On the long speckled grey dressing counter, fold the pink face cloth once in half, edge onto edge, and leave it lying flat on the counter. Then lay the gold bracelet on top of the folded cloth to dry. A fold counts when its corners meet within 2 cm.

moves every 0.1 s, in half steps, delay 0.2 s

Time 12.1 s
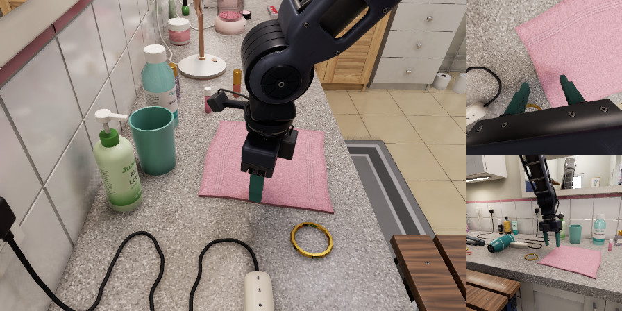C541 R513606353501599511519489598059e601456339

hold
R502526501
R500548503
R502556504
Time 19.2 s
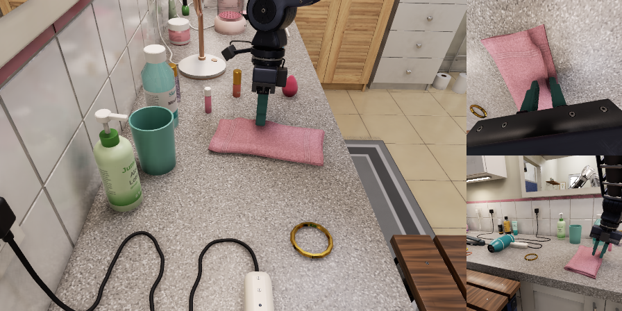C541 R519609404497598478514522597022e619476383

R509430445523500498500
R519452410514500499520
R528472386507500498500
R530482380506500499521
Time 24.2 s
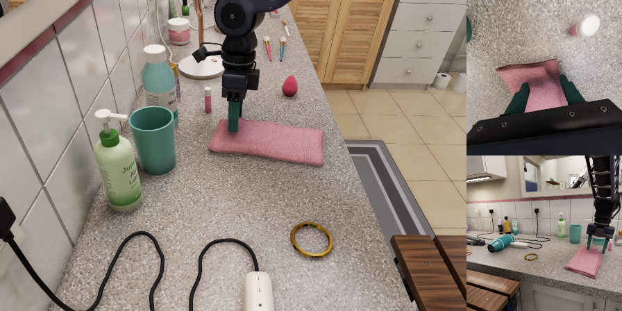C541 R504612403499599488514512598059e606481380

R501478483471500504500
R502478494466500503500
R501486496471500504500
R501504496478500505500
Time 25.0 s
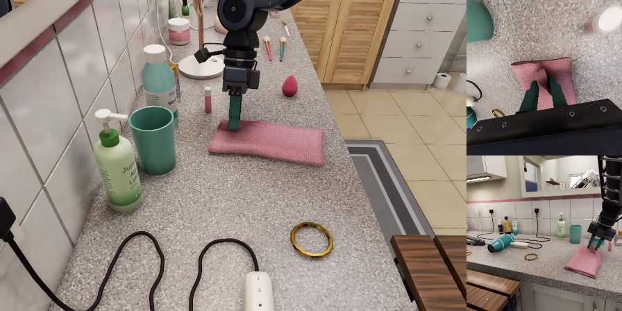C541 R504611399495593464513536592023e612489391

R502502501500500500490
R501500498500500500490
R501500498500500500490
hold
hold
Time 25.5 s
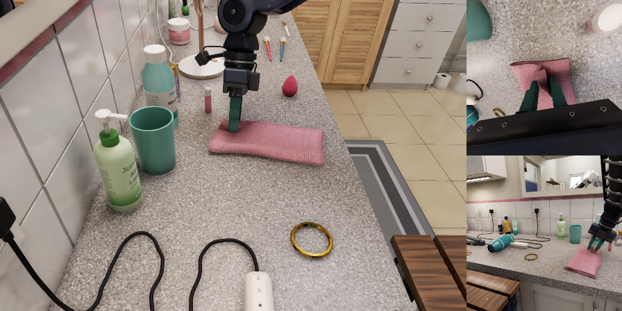C541 R504611398495593463513537592023e612489391

R503502500499500502493
R503502500499500502493
hold
hold
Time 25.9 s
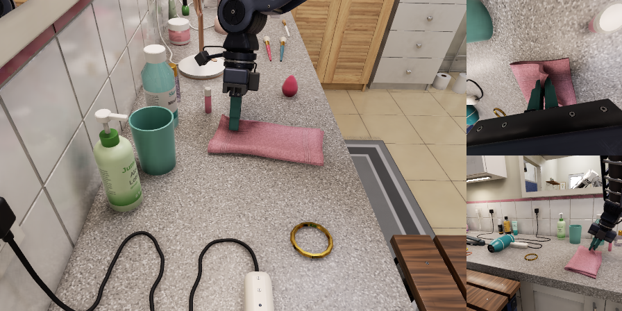C541 R504611398495593463513538592004e613489392

hold
hold
hold
hold
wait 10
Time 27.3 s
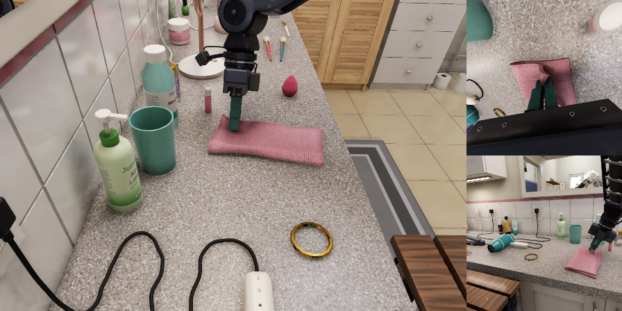C541 R504611398494593462513538592004e613489392

hold
hold
hold
hold
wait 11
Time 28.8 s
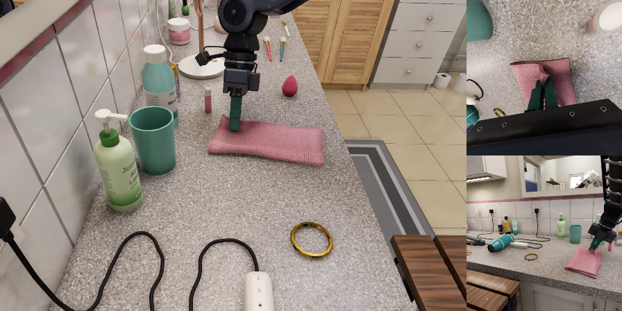C541 R504611398494593462513538592004e613489392

hold
hold
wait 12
R504486511503500500500
R505470519506500499500
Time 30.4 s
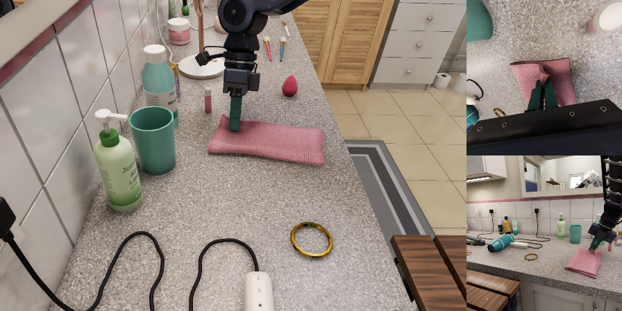C541 R504611398494593463513538592004e613489392

R506466531506500499500
R506476533506500499500
R506496533
R505514525
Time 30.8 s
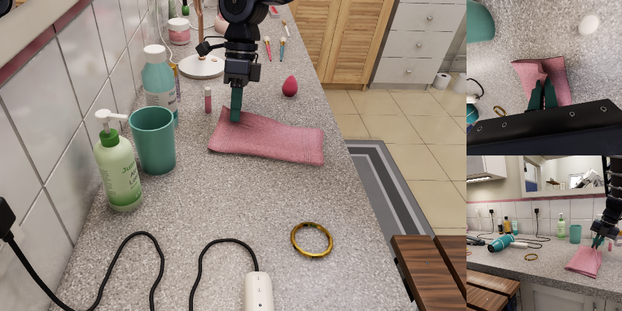C541 R504606403495594465514535593004e614487390

R505526517
R505528507
R502520501
R503512500
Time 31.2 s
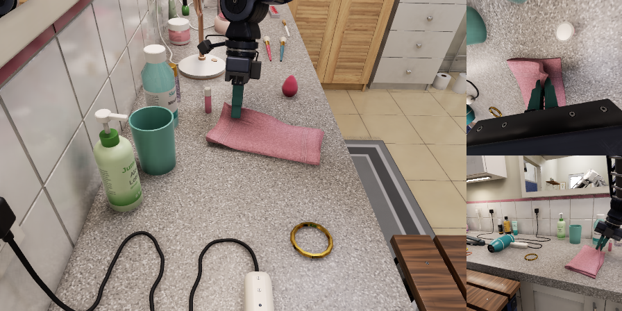C541 R505609406495594466513534593004e613489392

hold
hold
hold
R503500500500500500518
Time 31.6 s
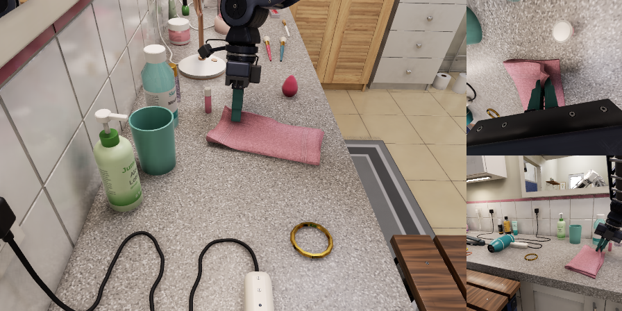C541 R505611406495594466513534593004e613490392

hold
hold
hold
hold
hold
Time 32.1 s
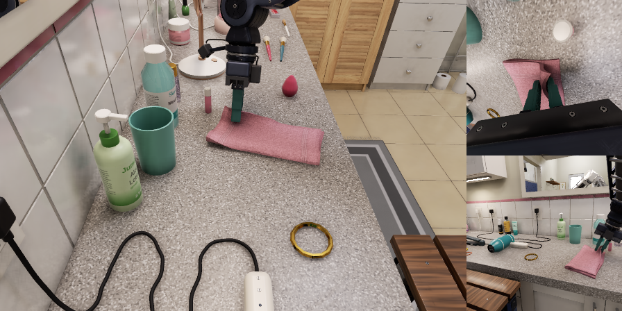C541 R505610406495594466514534593022e613490392

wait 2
R504504514515500497500
R506506528529500496500
R505504538541500494500
R507500539539500496500
R506482528534500497500
